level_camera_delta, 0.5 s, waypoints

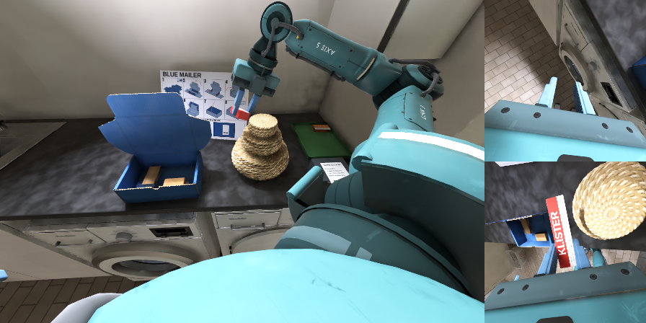R -1 222 436, -35 94 1, 93 34 14, 29. L -465 357 50, -32 90 29, 66 -1 75, 33. Base. Head -43 44. Camera 482, 0 69 72, 100 0 0

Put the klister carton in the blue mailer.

R377543428474497496472 L500500500 B500500500
